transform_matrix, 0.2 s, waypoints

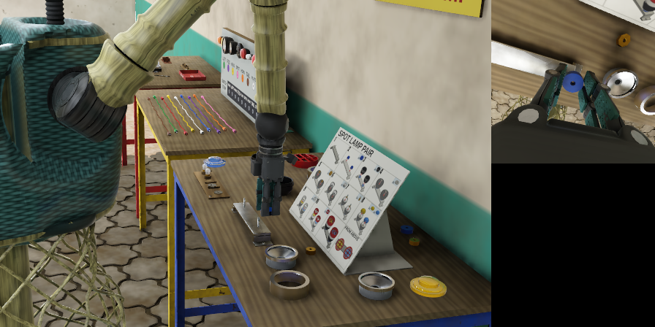R 529 -251 106, 0 0 -100, -22 -98 0, 33. Base. Camera -313 -1633 751, 46 83 -31, 88 -48 3
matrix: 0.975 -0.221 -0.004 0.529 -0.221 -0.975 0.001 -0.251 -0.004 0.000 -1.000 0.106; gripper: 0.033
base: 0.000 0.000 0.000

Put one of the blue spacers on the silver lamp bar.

matrix: 0.975 -0.221 0.000 0.538 -0.221 -0.975 0.011 -0.225 -0.002 -0.011 -1.000 0.100; gripper: 0.029
